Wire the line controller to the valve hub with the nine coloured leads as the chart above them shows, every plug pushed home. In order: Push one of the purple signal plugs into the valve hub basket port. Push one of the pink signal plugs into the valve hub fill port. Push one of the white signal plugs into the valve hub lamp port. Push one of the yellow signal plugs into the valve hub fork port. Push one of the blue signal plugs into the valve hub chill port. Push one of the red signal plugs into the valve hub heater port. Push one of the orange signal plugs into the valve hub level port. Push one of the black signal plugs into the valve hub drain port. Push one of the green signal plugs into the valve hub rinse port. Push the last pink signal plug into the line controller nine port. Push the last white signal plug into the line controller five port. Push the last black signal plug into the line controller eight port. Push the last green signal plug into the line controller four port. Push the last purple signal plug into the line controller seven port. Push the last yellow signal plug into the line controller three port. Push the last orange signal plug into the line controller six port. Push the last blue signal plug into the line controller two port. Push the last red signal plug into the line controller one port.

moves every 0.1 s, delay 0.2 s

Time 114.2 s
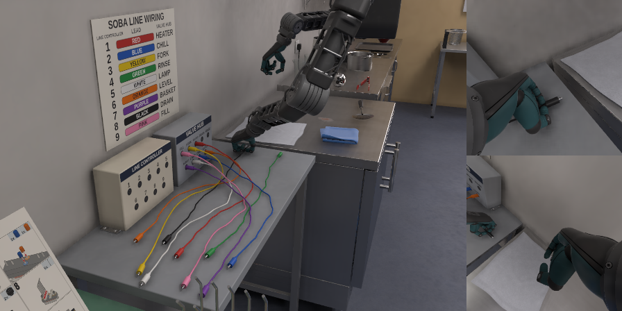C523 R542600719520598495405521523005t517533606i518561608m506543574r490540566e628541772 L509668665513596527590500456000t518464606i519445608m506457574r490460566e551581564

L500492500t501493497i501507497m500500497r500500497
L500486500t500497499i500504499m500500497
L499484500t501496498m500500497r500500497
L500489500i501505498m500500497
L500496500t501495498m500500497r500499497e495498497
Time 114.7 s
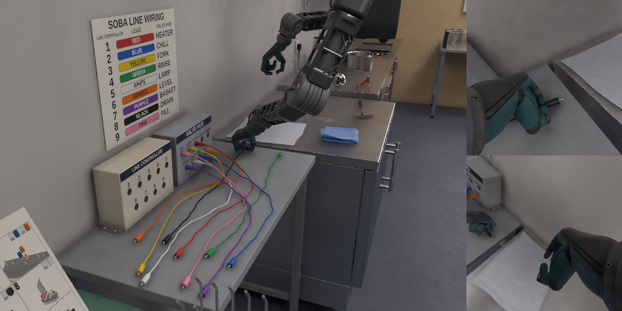C523 R542600719520598495405521523005t517533606i518561608m506543574r490540566e628541772 L509665664513596526590500456000t517463605i519446607m506457569r490460561e550580562

hold
Lm500500497r500499498
L500499500
L500498500
L500492499500496499500m500499499r500499499
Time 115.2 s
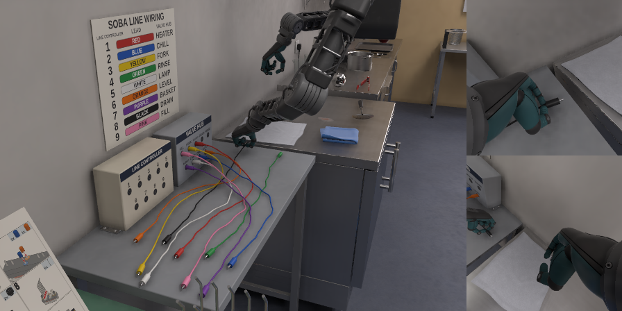C523 R542600719520598495405521523005t517533606i518561608m506543574r490540566e628542772 L509662664513596526590500456000t517463606i519446608m506456565r490459558e549579561

L499485498499491499500
L499479494499484498500
L498476489499478497500
L496476483500475496500t501494498i501506497m500499500r500499499
L494478479499474497500t501493497i501507496e515503494
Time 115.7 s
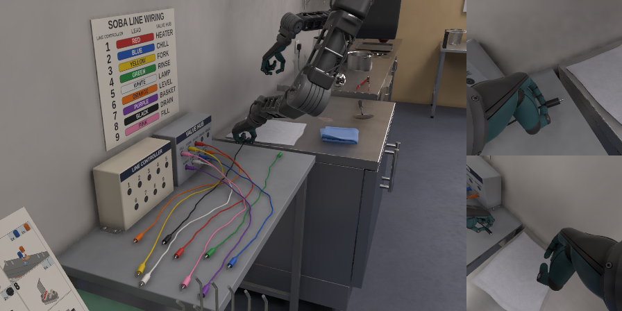C523 R542600719520598495405521523005t517533606i518561608m506543574r490540566e628542772 L509657663511596527594498467000t517463606i519446608m506456563r490458556e552580559

L493481476499474497500t501491496i501508495
L493484475499474497500t501490495i502510494
L493488474499475496500t501489494
L491489473499475496500t502488494i503512493
L490491473499474496500e508503501
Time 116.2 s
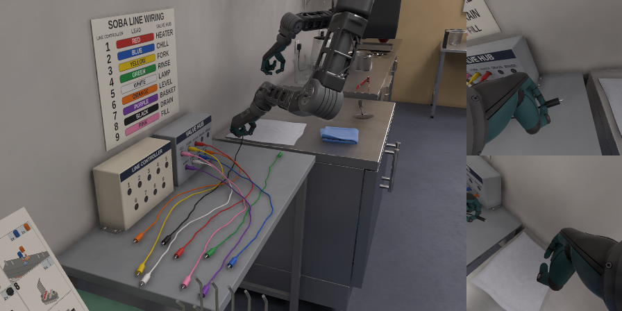C523 R542600719520598495405521523005t517533606i518561608m506543574r490540566e628541772 L506646653504595530599492511000t517462606i519446608m507455563r490457555e560582556

L490493472499474497500
L490494473499474497500
L490495473499475496500t502490495i502510494
L488496473499475496500t502488494i502511493
L487498472498475496500t502490495i502510494
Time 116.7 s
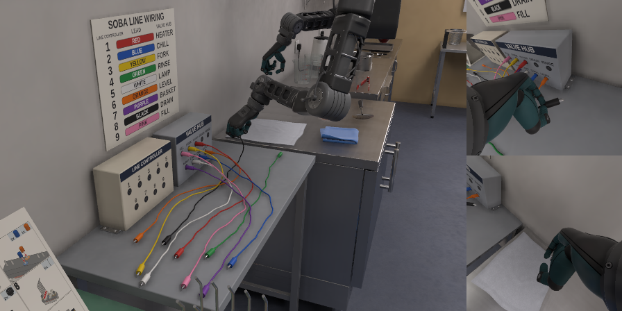C523 R542600719520598495405521523005t517533606i518561608m506543574r490540566e628542772 L501642639496595530584487553000t517462606i519447608m507455563r490457555e565584557

L486499473498474496500t501493497i500507496e499502510
L485500475499474497500t501495498i500506497e496502511
L483500478499476497500
L484502482499479497500
L484502489499484498500
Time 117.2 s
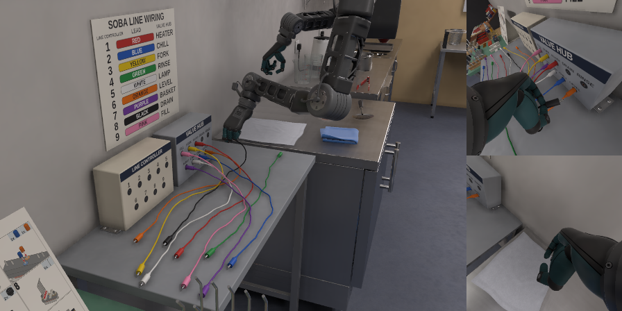C523 R542600719520598495405521523005t517533606i518561608m506543574r490540566e628541772 L494640625490596525551483584000t517462606i519446608m507455563r490457555e566585561

L485502495499488499500
L486501501
L488500504
L492500503500500500500
hold
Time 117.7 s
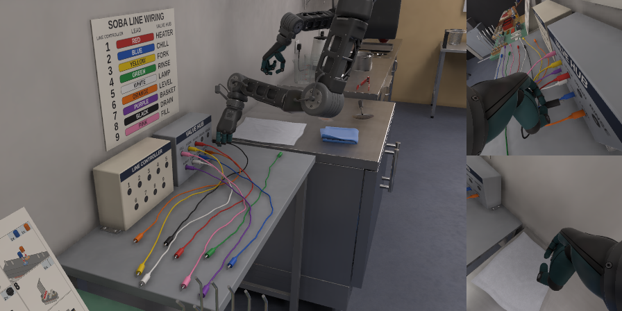C523 R542600719520598495405521523005t517533606i518561608m506543574r490540566e628542772 L486641620488597521527483595000t517463606i519446609m507455563r490457555e562586569

hold
hold
L495498502
L490497503
L488497503
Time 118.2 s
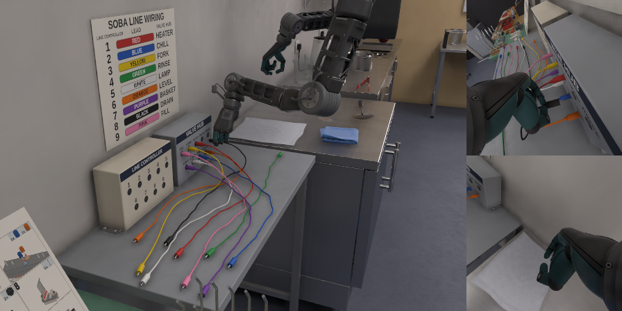C523 R542600719520598495405521523005t517533606i518561608m506543574r490540566e628542772 L484641621488597521527483595000t517463606i519446609m507455563r490457555e561586570

L491499503
L493500503
L493500503
L493501504
L493501507
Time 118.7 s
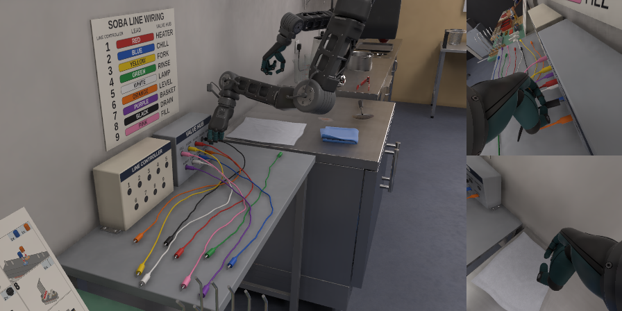C523 R542600719520598495405521523005t517533606i518561608m506543574r490540566e628542772 L479641623488597521527483595000t517463606i519446609m507455563r490457555e557585573

L494500507t502493497i501507496
Lt502492496i501509495
Lt502491496i501510494
Lt502490495i502511493
Lt503489494i503512492
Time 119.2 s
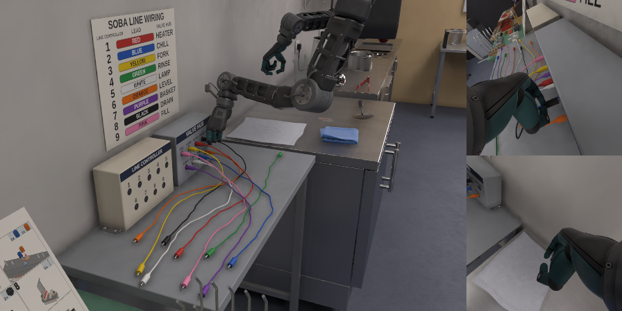C523 R542600719520598495405521523005t517533606i518561608m506543574r490540566e628542772 L478641624488597521527483595000t516462606i519446609m507455563r490457555e556584575

L495497502t503488493i503513491
L492496503
L491495504
L491495504
L491495505
L490496506
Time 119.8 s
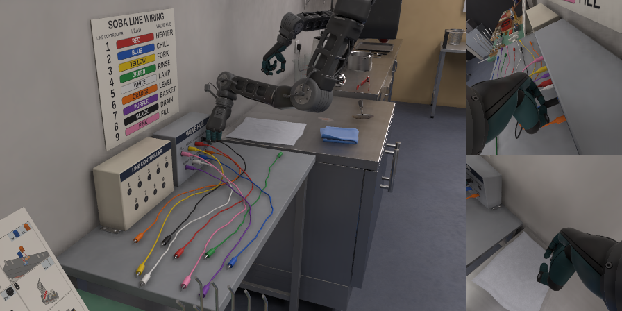C523 R542600719520598495405521523005t517533606i518561608m506543574r490540566e628542772 L478641624488597521527483595000t516462606i519446609m507455563r490457555e555584576

L490496506
L491497505
L493497504
L495498502
L499499500
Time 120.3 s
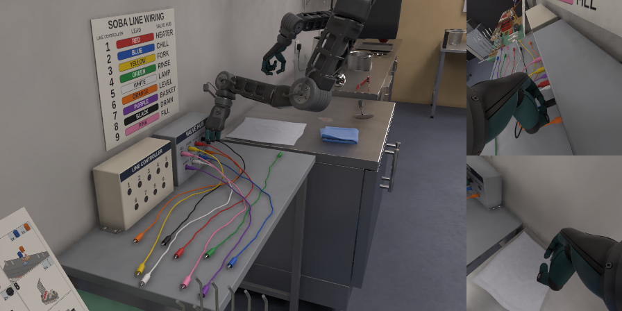C523 R542600719520598495405521523005t517533606i518561608m506543574r490540566e628542772 L477641625488597521527483595000t516461605i519445609m507455563r490457555e554584577

L503500498e502500493
L504501497
hold
L503501499
hold
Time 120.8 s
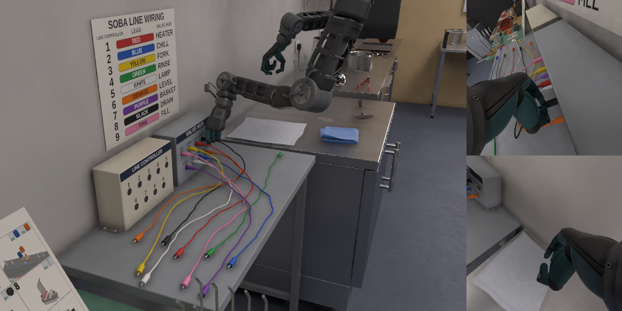C523 R542600720520598495405521523005t517533606i518561608m506543574r490540566e628541772 L477641624487597521527483595000t517462606i519446608m507455563r490457555e555584575

hold
L502500499t501489494i502511493m500501501r500500501
L501500499t501497498i501503497m500501505r500502505
Lt500505500i499494499m500501506r500504507
Lt500508502i498491500m500501508r500502506
Lt500508502i498490500m500501507r500501506
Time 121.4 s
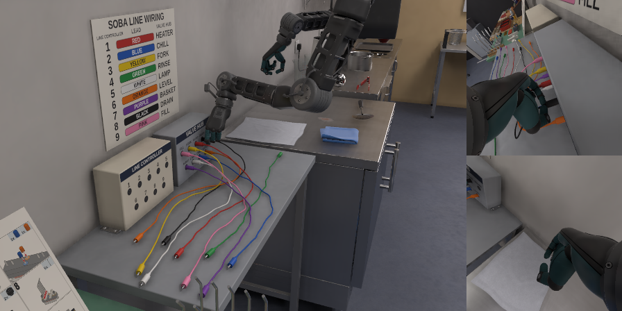C523 R542600719520598495405521523005t517533606i518561608m506543574r490540566e628542772 L477641624488597521527483595000t518462606i520445608m507456566r490458558e555584575

L500499500t500505500i499495500m500500502
L502493500t500501499m500500502
L505487499
L512484498500502500500
L520484499500506500500
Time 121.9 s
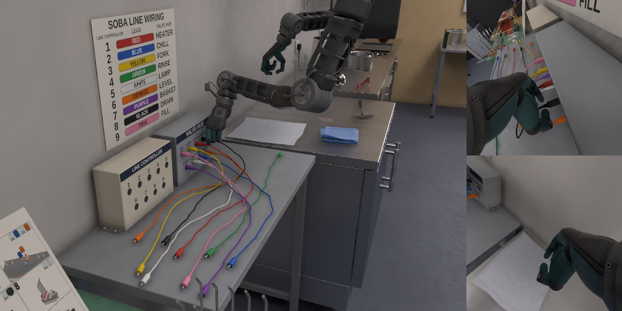C523 R542600719520598495405521523005t517533606i518561608m506543574r490540566e628542772 L478639624487597521527483595009t517470606i518436608m507457573r490460566e555584574

L532487503500513502500
L541490508500519503500t500498500i500501500
L546496512501525503500t500497499i500503499e522500466
L545500514501529504500t500498500i500503500e518496463
L544504515501532504500t501496499i501504499m500500499r500500499e515493464
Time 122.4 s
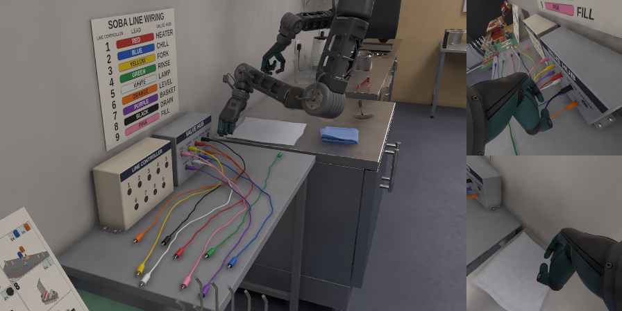C523 R542600719520598495405521523005t517533606i518561608m506543574r490540566e628541772 L492633625489597524546484587007t517469606i518436608m507457574r490460566e563585566

L544507517501532504500t500500501i500501501m500500501r500500501e513492468
L543510518501532504500t500497499i500503499m500499500r500500499e509491471
L542512518501532505500t500501501i500499501m500500501r500500501e506491474
L541515519501532505500e504491478
L540518519501532504500e501491482
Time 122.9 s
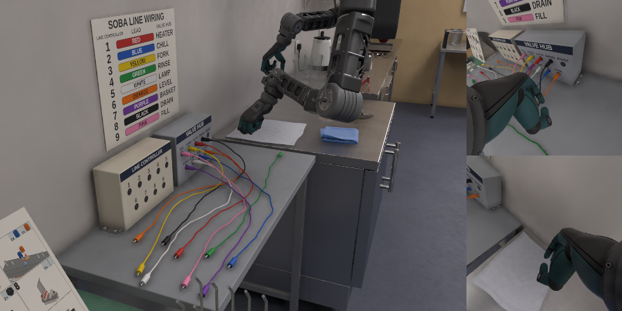C523 R542600719520598495405521523005t517533606i518561608m506543574r490540566e628541772 L515636634497596529586488549002t518466606i518440607m507457574r490460565e570582549

L538521518501532504500e499492485
L535524517501532504500e496493488
L529528515502532504500e492494491
L522529512502531504500e488494494
L512527506501527504500e486494496
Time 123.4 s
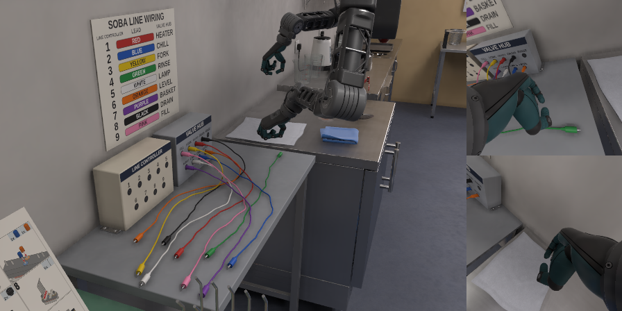C523 R542600719520598495405521523005t517533606i518561608m506543574r490540566e628542772 L535646643506596529600495495004t518467607i518439608m507457574r490460566e571578540

L506522503501521503500e486495498
L501513501501512501500
L499505500
L499500500500500500500
L499500501
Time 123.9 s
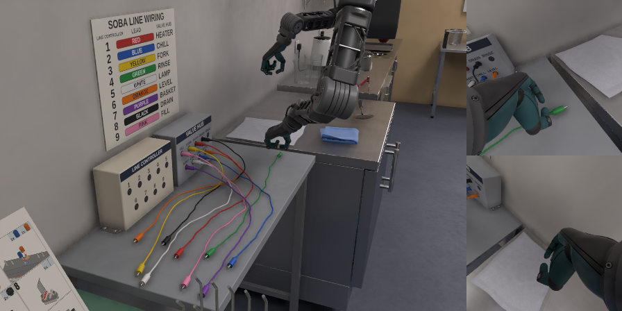C523 R542600719520598495405521523005t517533606i518561608m506543574r490540566e628542772 L540657646512596527592500460004t518467607i518439608m507457574r490460566e565576538

hold
L501506502
L503517504
L504524505
L503522503
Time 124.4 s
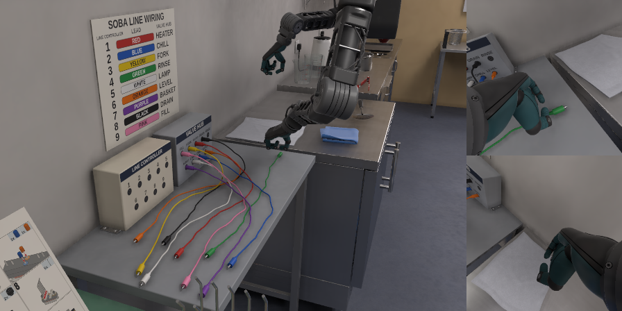C523 R542600719520598495405521523005t517533606i518561608m506543574r490540566e628542772 L540658646511596527592500460004t518467607i518439608m507457574r490460566e565576539

L501516501
L500511500
L500507500t499495500i500505500
L500504500
L500502500t500496500i501505500
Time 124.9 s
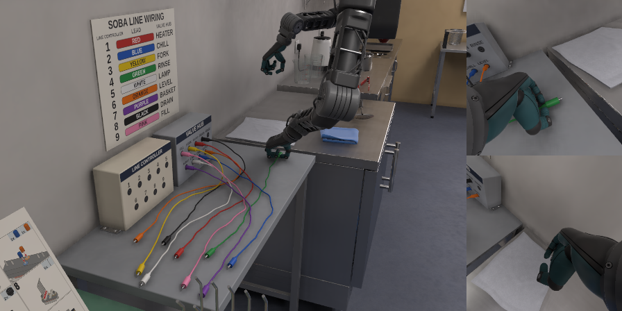C523 R542600719520598495405521523005t517533606i518561608m506543574r490540566e628542772 L541667647512596527592500460004t518467607i518439608m507457574r490460566e568580544

Li501505500
Lt501499498i501504498m500500499r500500499
Lt501495496i501507495m500500497r500500497
L501499500t501488493i502512492
L501495500t501490495i502510495m500500497r500500497
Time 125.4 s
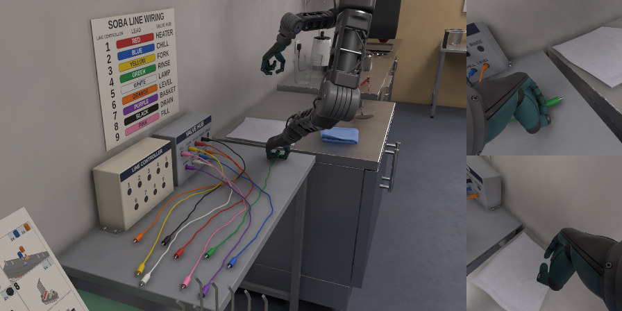C523 R542600719520598495405521523005t517533606i518561608m506543574r490540566e628542772 L541667647511596527592500460000t518463607i519445608m507457574r490460566e568580544

L500490500t501495498i501506498m500500497r500500497
L500485500t500496498i499505498m500500497r500500497
L500486500m500500497r500500497e494496494
L500492500t501495498m500500497r500499497
Lm500500497r500499497
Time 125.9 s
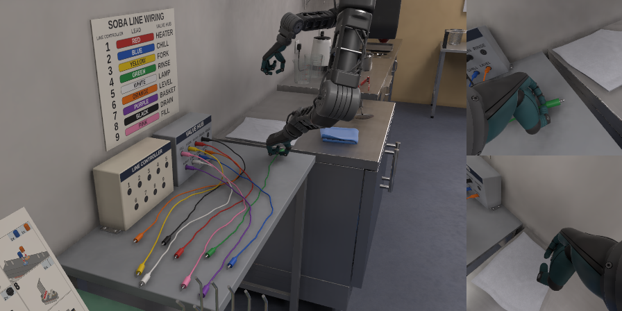C523 R542600719520598495405521523005t517533606i518561608m506543574r490540566e628542772 L541663647511596527592500460000t517463606i519446608m507457569r490460561e568579543

hold
L500500500m500500497r500499498
L499499500500499500500
L499492499500495499500
L498483498500490498500m500498499r500499499
